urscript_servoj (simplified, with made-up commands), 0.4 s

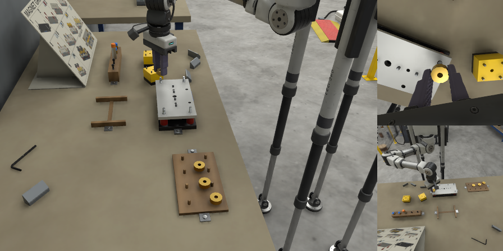R joints 55 95 -82 120 -82 94 -150, 654 36 96, 0 0 -100, 57 -82 0, 25. Torso joints 620. Base. Camera 688 1062 608, -10 -81 -58, -99 11 2
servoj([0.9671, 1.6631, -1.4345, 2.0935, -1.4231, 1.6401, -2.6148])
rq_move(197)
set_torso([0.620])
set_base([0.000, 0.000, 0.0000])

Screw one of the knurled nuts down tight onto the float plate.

servoj([0.9682, 1.6400, -1.4743, 2.1027, -1.4626, 1.6162, -2.6119])
rq_move(254)
set_base([0.000, 0.000, -0.0001])
